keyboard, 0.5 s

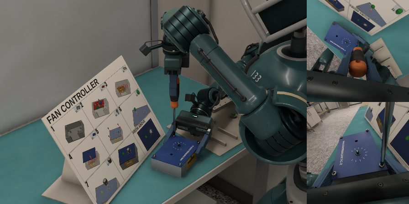R 70 903 1304, -46 39 -80, -87 0 50, 100. L 47 723 1351, 0 100 -2, 11 1 99, 33. Base. Camera 1783, -1 49 87, 100 2 0

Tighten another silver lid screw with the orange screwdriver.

R> x10 L> f5 s1 q38 j1 x33
